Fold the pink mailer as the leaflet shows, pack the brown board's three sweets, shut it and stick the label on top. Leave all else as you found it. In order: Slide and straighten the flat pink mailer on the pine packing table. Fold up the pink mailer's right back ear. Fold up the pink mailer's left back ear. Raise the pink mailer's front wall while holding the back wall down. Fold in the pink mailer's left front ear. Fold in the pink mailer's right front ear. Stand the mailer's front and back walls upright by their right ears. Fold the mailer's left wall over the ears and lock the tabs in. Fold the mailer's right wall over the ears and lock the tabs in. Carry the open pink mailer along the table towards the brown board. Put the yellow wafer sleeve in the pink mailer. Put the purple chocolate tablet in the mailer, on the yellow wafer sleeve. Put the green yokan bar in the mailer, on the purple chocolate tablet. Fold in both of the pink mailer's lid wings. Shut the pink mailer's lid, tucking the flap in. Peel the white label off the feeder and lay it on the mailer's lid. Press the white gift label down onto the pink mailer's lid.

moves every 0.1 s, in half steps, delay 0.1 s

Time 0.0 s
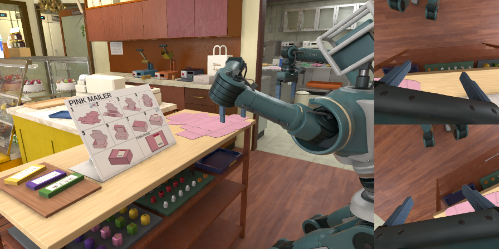C517 R618566563499600500419499441110e691523574 L545576505500600500420500440110e527533433

hold
R500496500 L500496500
R500488500e500488500 L500488500e500488500
R500476500e500474500 L500476500e500474500
R500464500e500464500 L500466500e500464500
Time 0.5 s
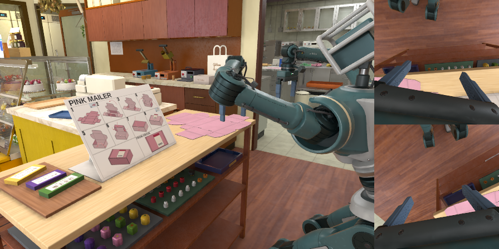C517 R618564563499600500419499441110e691522574 L545574505500600500420500440110e527532433

R500456500e500460500 L500456500e500460500
R500450500e499456498 L500448500e501456502
R500452500e499456498 L500452500e501456502
R500456500e500458500 L500456500e500458500
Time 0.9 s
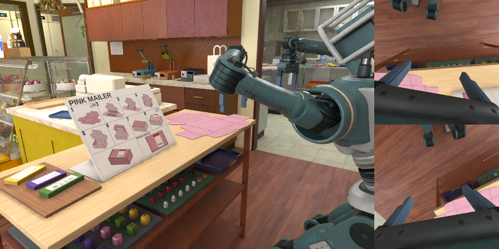C517 R618554563499600500419499441110e691514574 L545564505500600500420500440110e527523433

R500460500e500460500 L500460500e500460500
R500462500e500460500 L500464500e500462500
R500462500e500460500 L500462500e500460500
R500460500e500460500 L500460500e500458500
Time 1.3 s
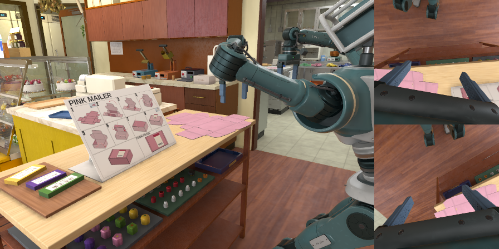C517 R618545563499600500419499441110e691505573 L545555505500600500420500440110e527514433

R500460500e500460500 L500458500e500458500
R500460500e500460500 L500460500e500460500
R500460500e500460500 L500460500e500460500
R500462500e500460500 L500462500e500462500
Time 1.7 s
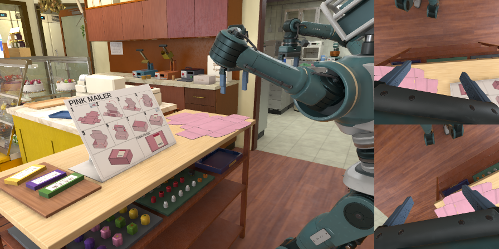C517 R618536563499600500419499441110e691496573 L545546505500600500420500440110e527505433

R500462500e500460500 L500462500e500462500
R500462500e500462500 L500462500e500462500
R500464500e501462502 L500464500e500462500
R500464500e501462502 L500466500e500462500
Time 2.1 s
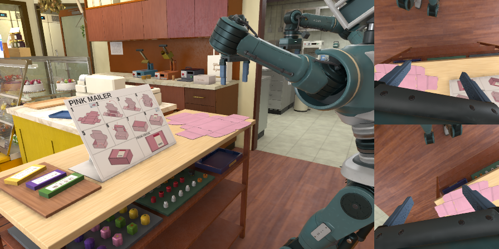C517 R618528563499600500419499441110e691487573 L545538505500600500420500440110e527497433

R500470500e501464502 L500472500e499464498
R500482500e501474502 L500480500e499474498
hold
hold
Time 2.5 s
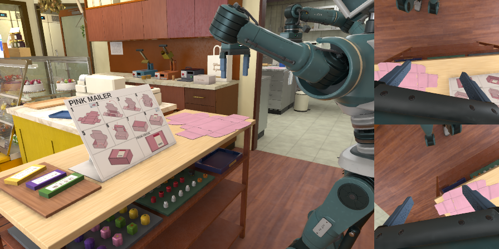C517 R618522563499600500419499441110e691480574 L546532505500600500420500440110e527489433

R500498500
R500496500
hold
B501500501
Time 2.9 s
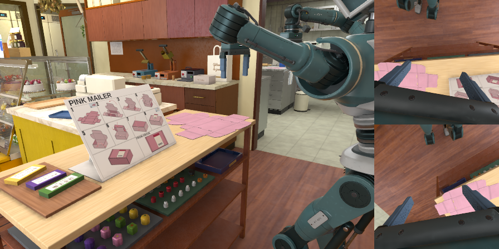C517 R618522563499600500419499441110e691480574 L546532505500600500420500440110e527489433

B507498505
B519496513
B532493522
B543491530
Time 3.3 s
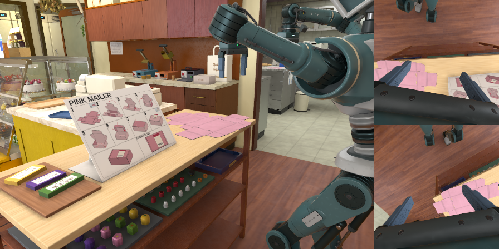C517 R614522566499600500421499439110e688480578 L543532507500600500421500438110e526489434

B551490536
B557489540
B561488543
B562488544
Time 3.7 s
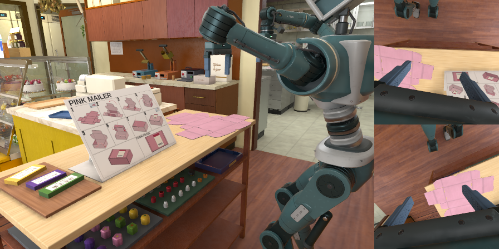C517 R592522583499600500428499430110e666480600 L528532515500600500429500430110e520489441

B560488542
B555489539
B548490534
B538492527
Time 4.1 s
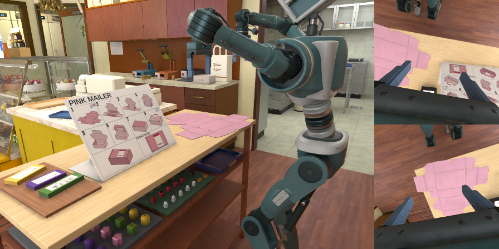C517 R565522598499600499438499422110e636480625 L510532523500600500438500422110e512489448

B527494519
B515497511
hold
hold
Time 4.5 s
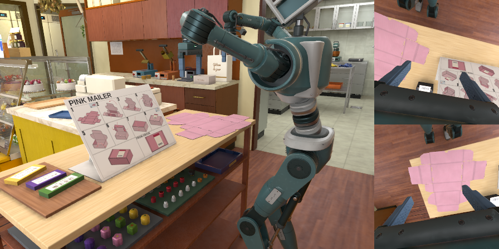C517 R554522603500600499442499419110e621480636 L503533526500600500442500418110e508489451

hold
hold
hold
hold
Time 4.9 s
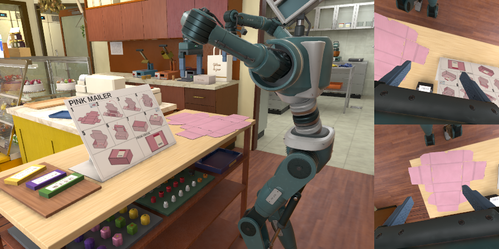C517 R555522603499600499442499419110e621480635 L503532525500600500442500419110e508489451

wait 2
L501502502
L505504504500496497500
L510506507502492493500
L516510511504488489500
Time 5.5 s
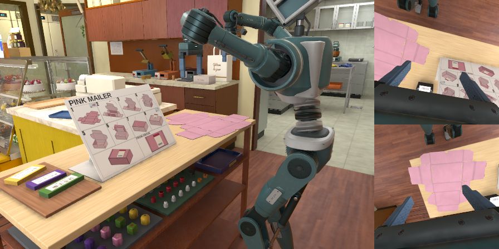C517 R554522603499600500442499419110e621480636 L504533526501600500443501418110e508489451

L522512513504484485500
L529516516503480480500
L534518519505476476500
L540518523504472472500
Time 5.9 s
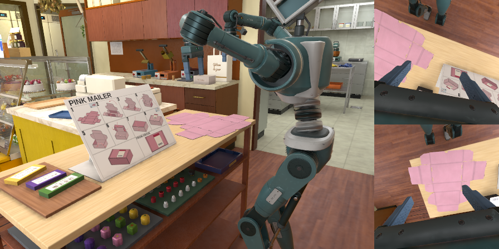C517 R554522603499600500442499419110e621480636 L508535528512599504453509412110e507491452

L545516526502466469500
L550516530499462466500
L552512533497458460500
L554508535494452455500
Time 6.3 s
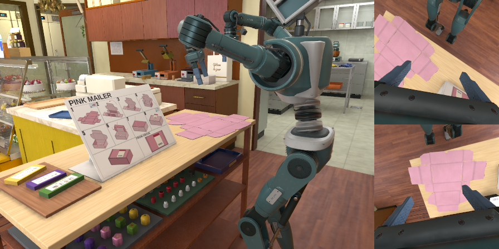C517 R554522603499600500442499419110e621480636 L518539534532594510480518404110e505493453

L556504538489448448500
L557500540484446445500
L555494546478442441500
L550486550473438438500
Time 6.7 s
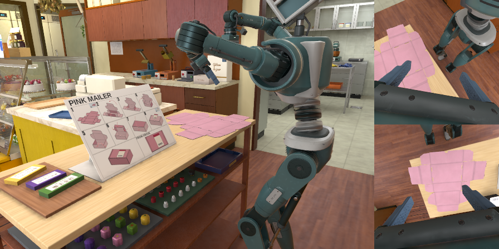C517 R554522603499600500442499419110e621480636 L530540542559578521524508403110e503498456

L542480556468436431500
L534476562463436428500
L521472572458434421500
L508468581454432415500
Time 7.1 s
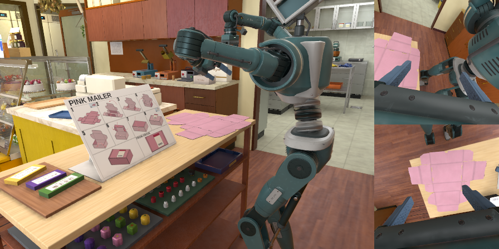C517 R554522603499600500442499419110e621480636 L540536555578549539559465427110e501502458

L490468590450430410500e489534516
L470470597449428406500e490534520
L453478598450430407500e491530522
L442488593454432412500
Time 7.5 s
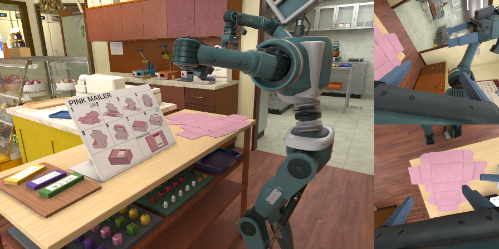C517 R554522603499600500442499419110e621480636 L538529574572516568539410481110e498509462

L435500584458434417500
L431514572458438421500
L432528559460440423500
L435540546460440427500
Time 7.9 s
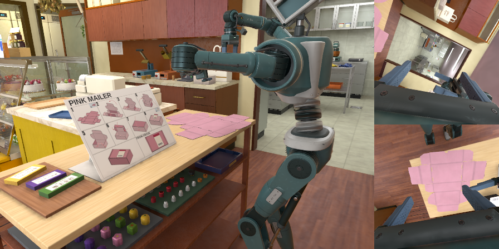C517 R554522603499600500442499419110e621480636 L524530592539508592475405519110e497513468

L441552532459442428500
L450564517459444428500e497520522
L461574504460446433500e498520524
L471580492459446436500
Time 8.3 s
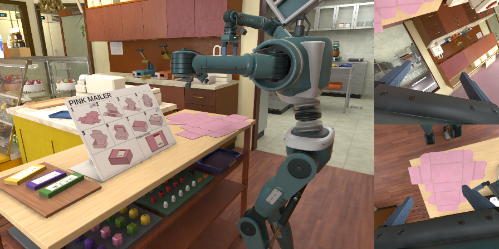C517 R554522603499600500442499419110e621480636 L512541599506526596421442520110e496517473

L483580480458448441500
L494582469456450445500
L506578461457452450500e501520524
L515572454456454455500e500524520
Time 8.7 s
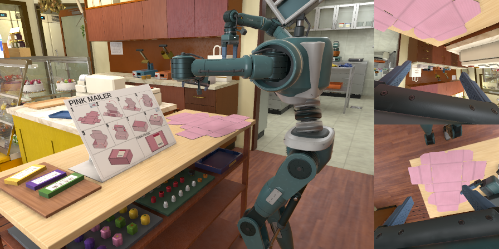C517 R554522603499600500442499419110e621480635 L508559596489556582401487496110e496521478

L520564447458458461500e502520523
L525556444459462466500e502514519
L528546441460466470500e503514520
L531538442462470476500e503512520
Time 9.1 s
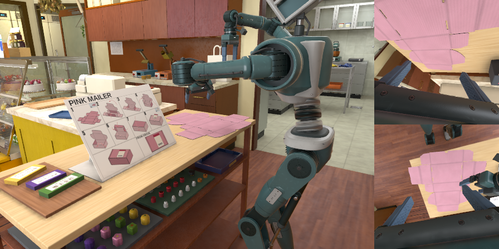C517 R554522603499600500442499419110e621479636 L512573584488582556407511464110e496526482

L531530444463472480500e503514520
L529522446465476484500e503514518
L526516448468480487500e502510513
L524512452472482489500e502508509
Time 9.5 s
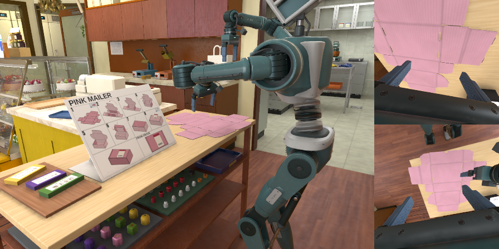C517 R554522603499600499442499419110e621480636 L519580572493596529420512442110e496529486

L520508457474484492500e502510509
L518504464477488492500
L516502471481492494500
L510500477485494496500
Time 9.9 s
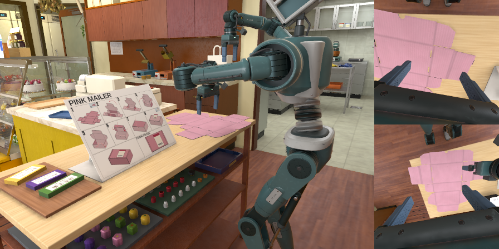C517 R554522603499600500442499419110e621480636 L524582562498600509428505431110e497531488

L507500482490494497500e502504506
L504500489494496499500e501508502
hold
hold
